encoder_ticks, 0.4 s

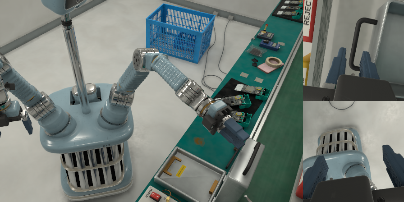R joints -22 9 2 71 -20 108 19, 424 -203 170, 0 0 -100, 0 -100 0, 94. L joints -6 16 -19 64 -57 15 -45, 694 485 288, 91 41 -9, -6 -8 -99, 26. Torso joints 251. Camera 1104 127 894, -70 16 -69, 21 98 1
1803,2149,2071,2853,1825,3274,2262,94,1974,2232,1829,2779,1400,2219,1539,26,251

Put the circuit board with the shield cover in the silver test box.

1803,2150,2071,2852,1825,3273,2262,94,1835,2078,1711,2976,1191,2301,1837,26,251
